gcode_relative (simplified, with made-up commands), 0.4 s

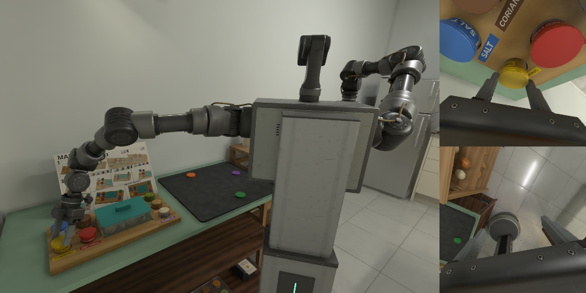R 560 -277 1180, 0 0 -100, 0 -100 0, 110. L -230 804 843, -42 10 -90, -24 -97 0, 56. Base. Camera -736 129 1402, 93 20 -30, 22 -98 3

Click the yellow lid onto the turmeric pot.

T2 G91 G1 X-0.1 Y-0.3 Z0.4 A0.0 B0.0 C0.0 S43.8
